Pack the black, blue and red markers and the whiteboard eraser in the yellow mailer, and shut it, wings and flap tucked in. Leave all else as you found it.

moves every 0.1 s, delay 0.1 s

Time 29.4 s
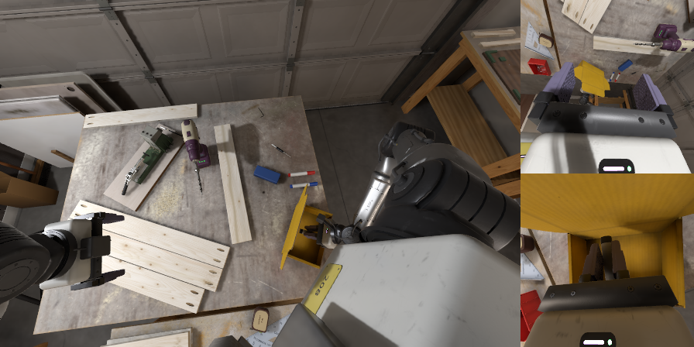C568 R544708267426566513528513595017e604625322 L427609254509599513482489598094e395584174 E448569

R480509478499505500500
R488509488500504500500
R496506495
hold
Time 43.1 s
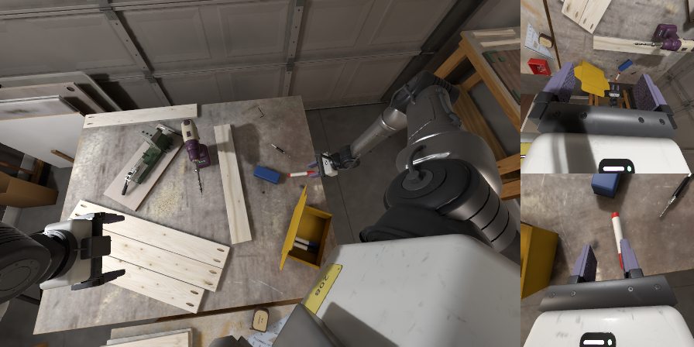C568 R557715338433574495493500600040e602601340 L427609254509599513482489598094e395584174 E448569

R494508504
hold
hold
hold
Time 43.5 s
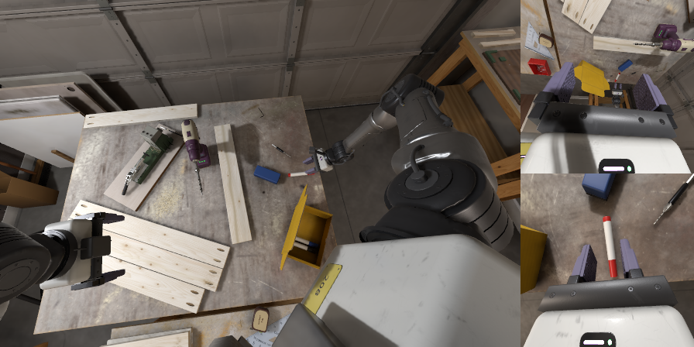C568 R555719342434574492488500599040e598604341 L427609254509599513482489598094e395584174 E448569

R496507499
R491515498
R486521497
R484524498
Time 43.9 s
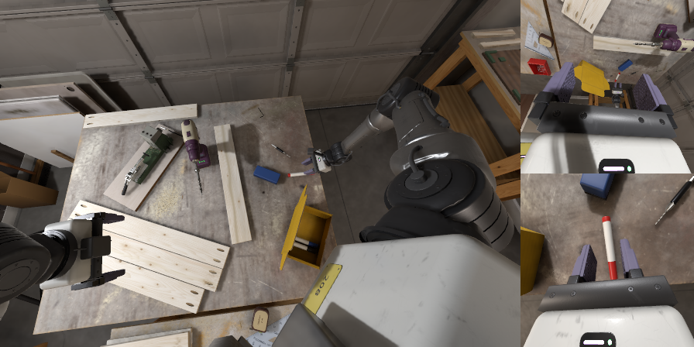C568 R553722342434574492488500599040e596607340 L427609254509599513482489598094e395584174 E448569

R484523498
R485521498
R489517499
R492512499
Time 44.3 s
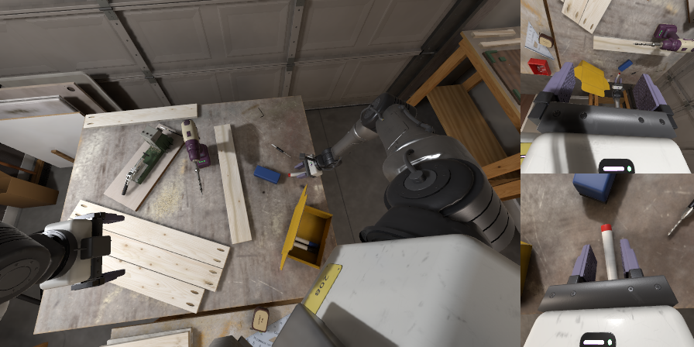C568 R546732341433574492488500599040e588617337 L427609254509599513482489598094e395584174 E448569

R497506500
R499502500
hold
R500500500500500500473
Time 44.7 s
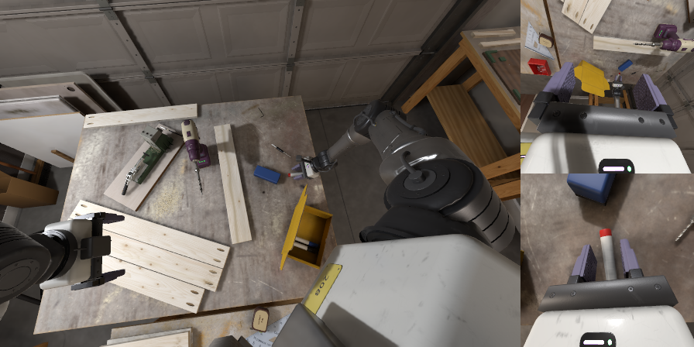C568 R544735341434574492489500599040e585620336 L427609254509599513482489598094e395584174 E448569

hold
hold
hold
hold
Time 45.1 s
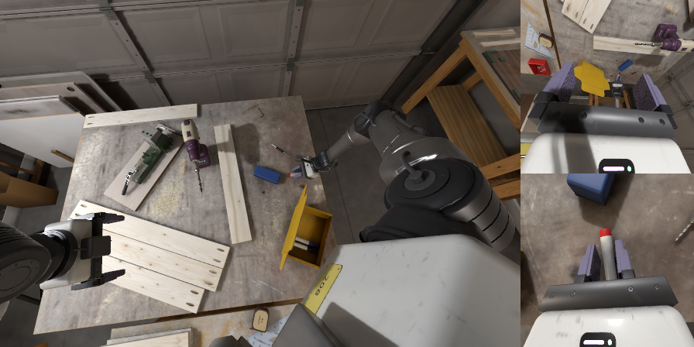C568 R544735341434574492489500599022e585620336 L427609254509599513482489598094e395584174 E448569

hold
hold
R500500500500500500494
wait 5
R500490500
R501479499e511480511
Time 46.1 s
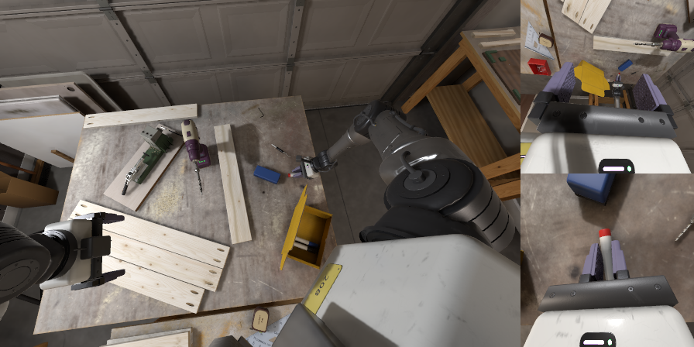C568 R544735341434574492488500599017e585620336 L427609254509599513482489598094e395584174 E448569

R506472497501502500500e519474511
R510471489500505500500
R520475477500506501500
R527481467500506501500
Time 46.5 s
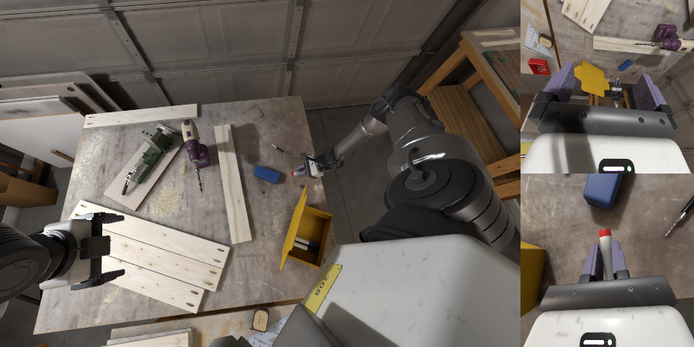C568 R547723337434575496494500600017e594610339 L427609254509599513482489598094e395584174 E448569

R529485460500507501500
R527486458500507501500
R522486456500506500500
R516486455500506500500
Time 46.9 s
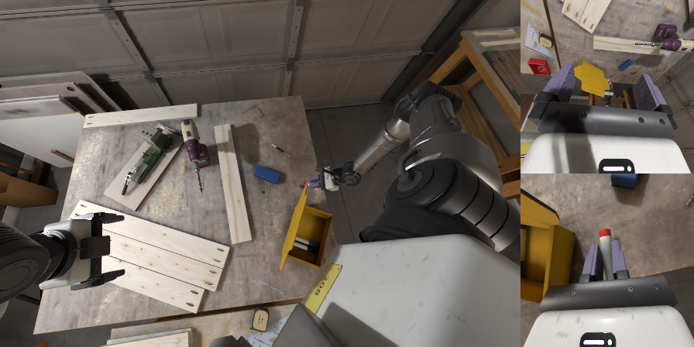C568 R558717322433574502503500600017e607604335 L427609254509599513482489598094e395584174 E448569

R508486453500507500500
R500487452500507500500
R491489452500507500500e500515491
R483491453500507501500e495522490
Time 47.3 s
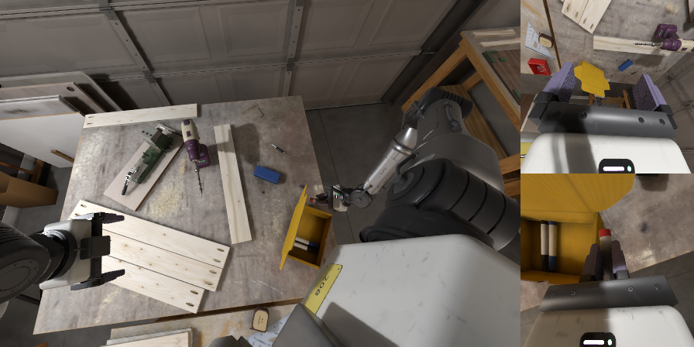C568 R562710301434574509513499599017e612604331 L427609254509599513482489598094e395584174 E448569

R476494455500507501500
R473498456499507500500
R472503460499507500500
R473507465500508500500
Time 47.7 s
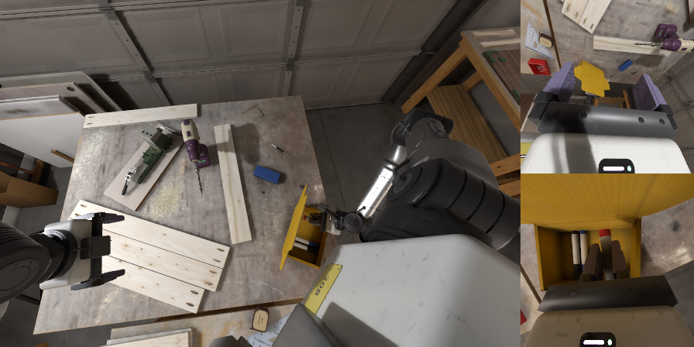C568 R551708279435574517526500597017e609616326 L427609254509599513482489598094e395584174 E448569

R480510476500507500500
R488511486500505500500
R495507495500503500500
hold
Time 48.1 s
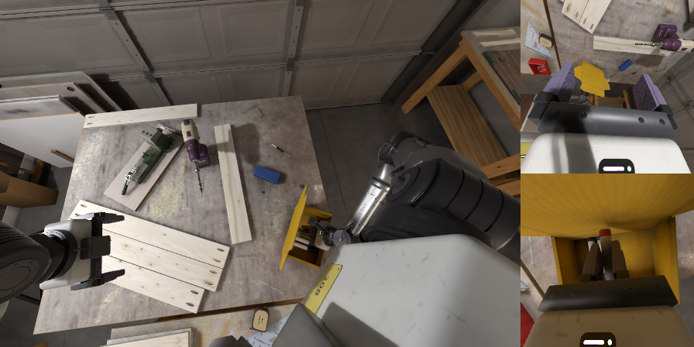C568 R543712270437574523535500594017e605628317 L427609254509599513482489598094e395584174 E448569

R500500501
hold
R499501500
R498508502
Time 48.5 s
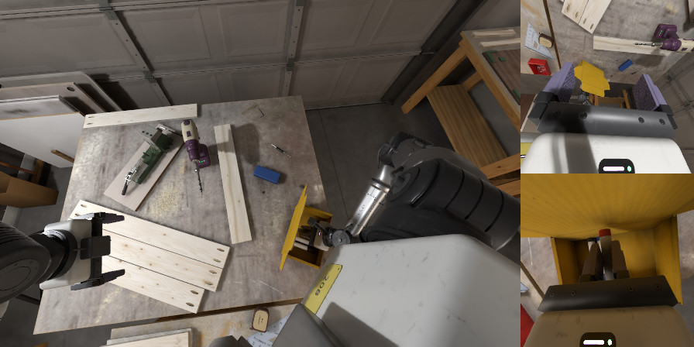C568 R543712270437574523535500594017e605629316 L427609254509599513482489598094e395584174 E448569

R496517503
R497525502
R499531501
R499532500e487515490
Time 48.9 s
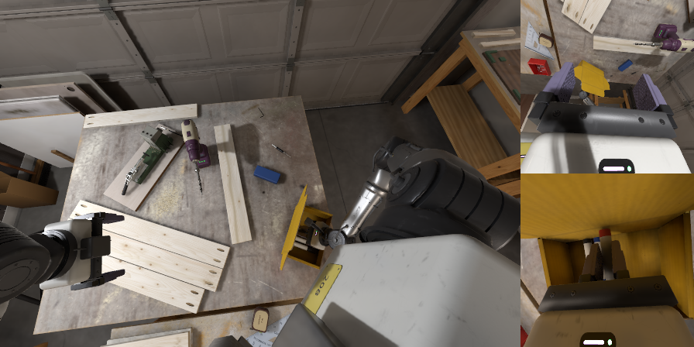C568 R542721271437574524535500594017e602632314 L427609254509599513482489598094e395584174 E448569

R499530500
R498524501
R500517500500500499510
R500509500500500499507
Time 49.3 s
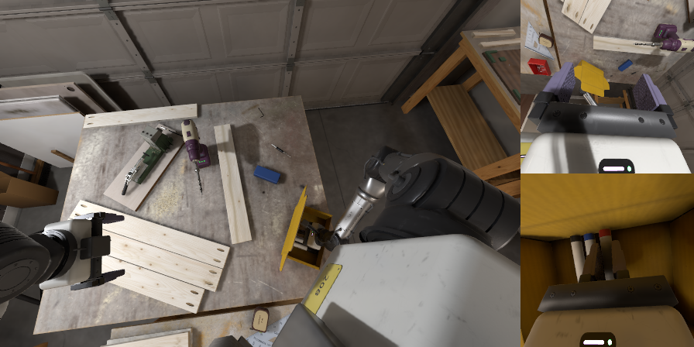C568 R542733271437574523535500594017e598638309 L427609254509599513482489598094e395584174 E448569

R500503500
hold
hold
hold
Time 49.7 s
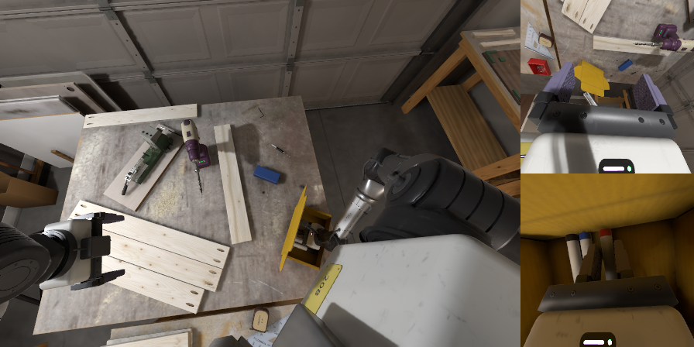C568 R542734271438574524535500594024e597639308 L427609254509599513482489598094e395584174 E448569

hold
hold
R500490499
R500478499
R502467500
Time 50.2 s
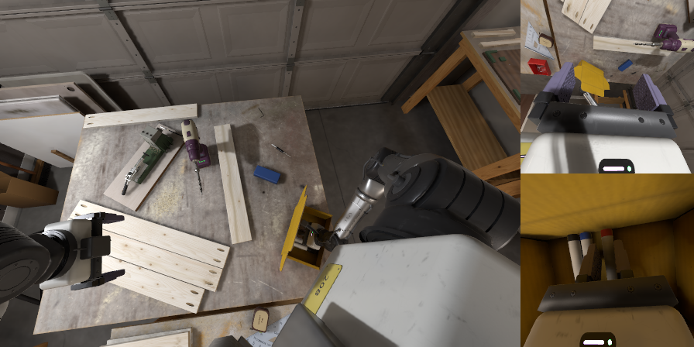C568 R541733271437574523535500594024e598638309 L427609254509599513482489598094e395584174 E448569

R504460500
R507457504500500501500
R511459511500500502540
R517470527500499502540
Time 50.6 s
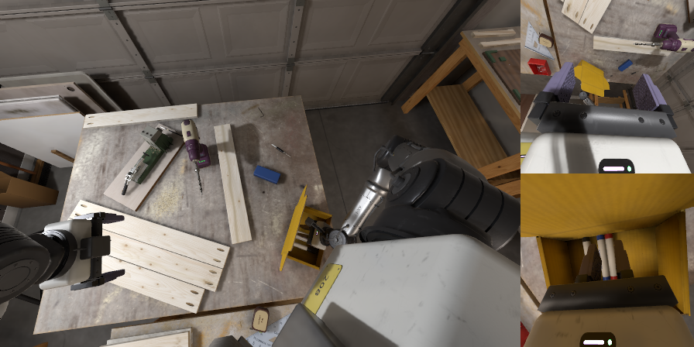C568 R543716271437574523535500594024e604630316 L427609254509599513482489598094e395584174 E448569

R522484540500499502540e512463526
R523492548500499502540e509464524
R522497550500499502540e509466520
R520500551500499501540e507469516
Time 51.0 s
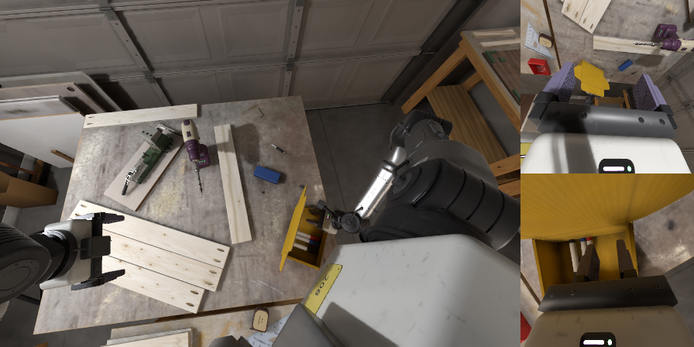C568 R552707287435573522534501594035e610615326 L427609254509599513482489598094e395584174 E448569

R516501551500499501500e504473514
R512502552500499502500
R508502553
R500502553500500501500
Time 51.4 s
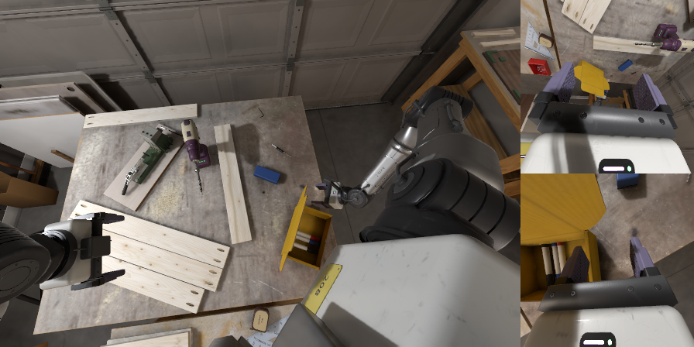C568 R559708309433571521532502595071e612603332 L427609254509599513482489598094e395584174 E448569

R490502552500500501500
R477501547501500501500
R467499540501501501500
R457497530501502501500
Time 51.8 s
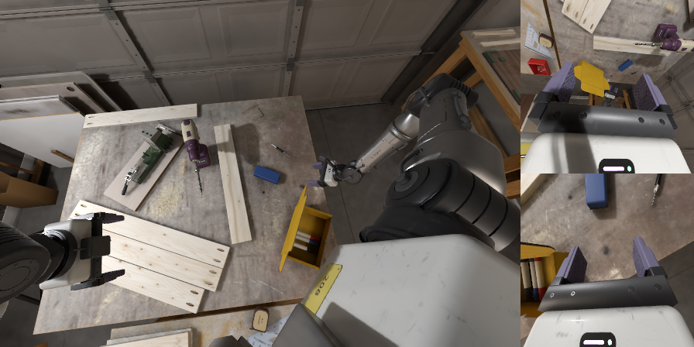C568 R556708332432570521532502595075e610598336 L427609254509599513482489598094e395584174 E448569

R452496521501502501500
R448496513501502501500
R447496508501502501500e478513506
R446497504501502501500e473514507
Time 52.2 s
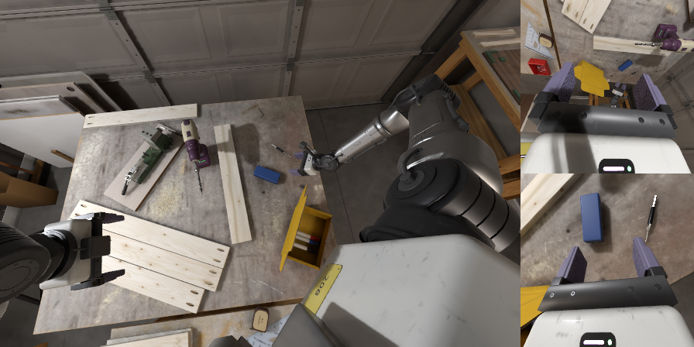C568 R535707343431569524535502594075e604603338 L427609254509599513482489598094e395584174 E448569

R446499502501502500500
R449505499501502500500
R455510498501502501500
R469515499501502501500
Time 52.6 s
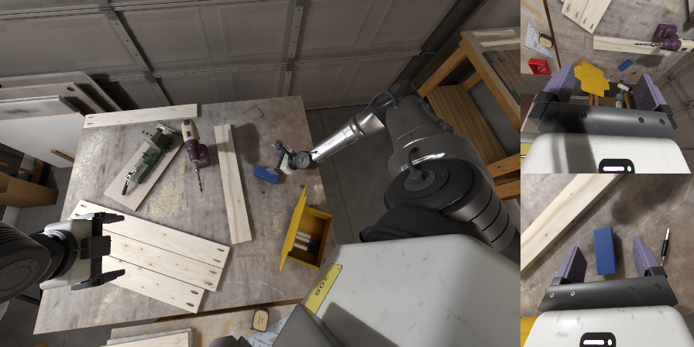C568 R511707344432568527537501593075e591610340 L427609254509599513482489598094e395584174 E448569

R483516500
R495510500
hold
hold
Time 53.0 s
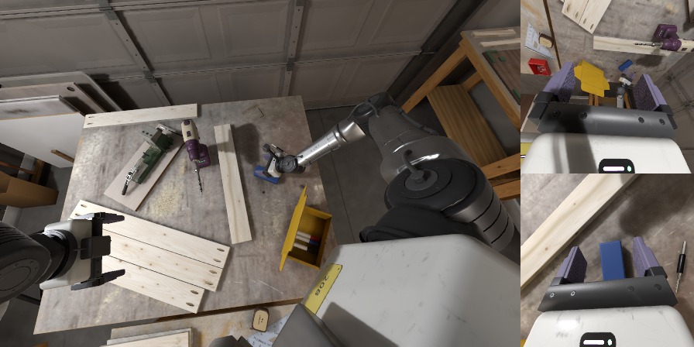C568 R502712343431567529539500592075e583617338 L427609254509599513482489598094e395584174 E448569

R500500500
R499502500
R499508500
R499516500
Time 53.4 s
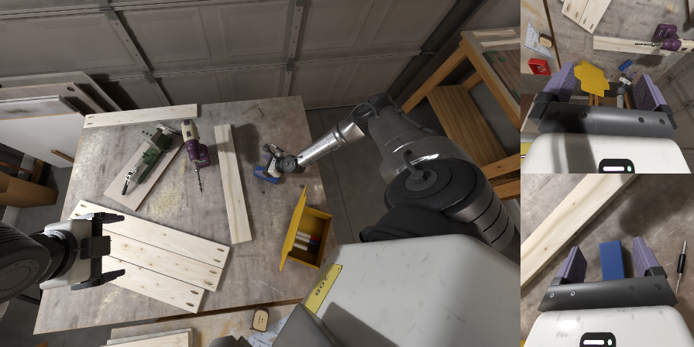C568 R502713344431567529539500592075e583617338 L427609254509599513482489598094e395584174 E448569

R498524500
R497528501
R496528502
R496526502
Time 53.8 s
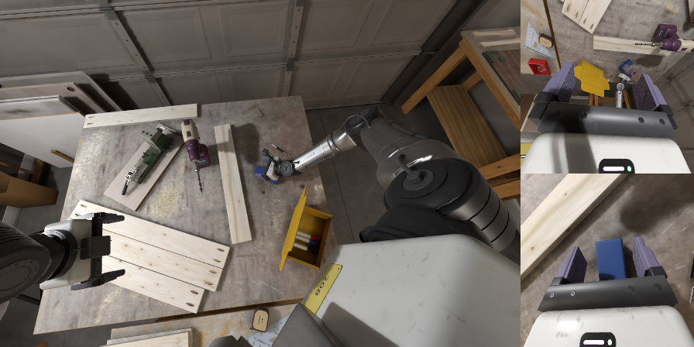C568 R501723344431567528539500592075e580625334 L427609254509599513482489598094e395584174 E448569

R497520502
R498514501
R500507501
R500503500
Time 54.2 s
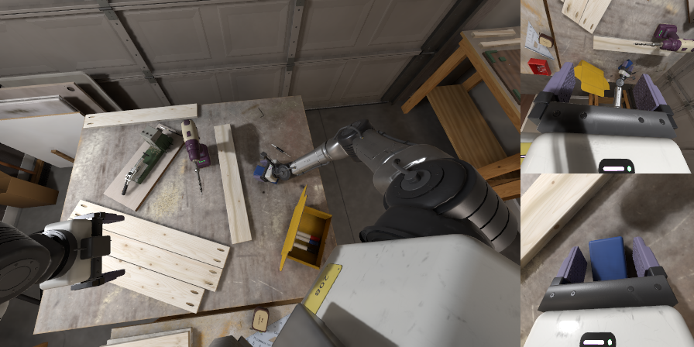C568 R499732345431567529539500592075e576632328 L427609254509599513482489598094e395584174 E448569

hold
R500500500500500500476
hold
hold
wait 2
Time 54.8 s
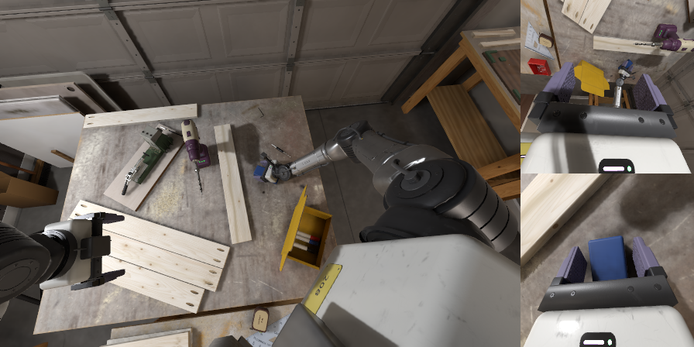C568 R499732345431567529539500592075e575633327 L427609254509599513482489598094e395584174 E448569

hold
hold
R500500500500500500494
hold
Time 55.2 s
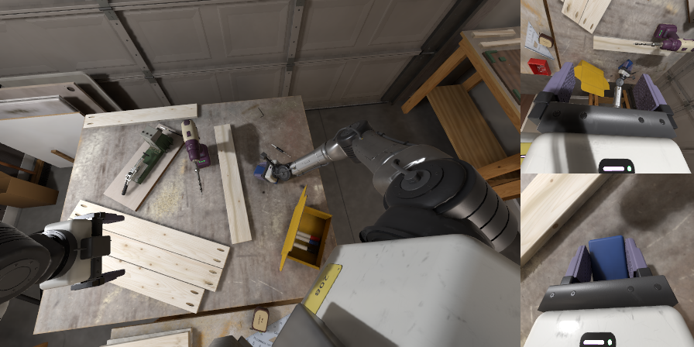C568 R499732345431567529539500592053e575633327 L427609254509599513482489598094e395584174 E448569

hold
R500490500
R501480500e507483515
R506472502
R512469502
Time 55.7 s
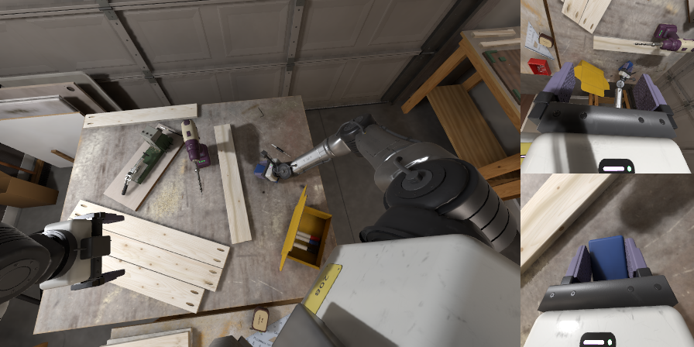C568 R500728344431567529539500592053e577629331 L427609254509599513482489598094e395584174 E448569

R527474502500499499500
R541480502
R548485500499499499500
R549488498499499499500
